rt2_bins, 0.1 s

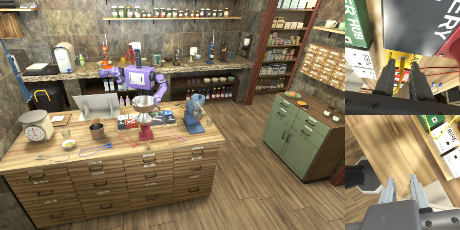R 494 50 270, -7 41 -91, 99 17 0, 27. L 701 350 116, 27 -48 -84, 87 49 0, 27. Base. Camera 2154 1052 1128, -81 -24 -53, -29 96 1

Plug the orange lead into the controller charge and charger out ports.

0 128 128 128 128 128 128 182 122 137 141 130 129 128 182 128 128 128
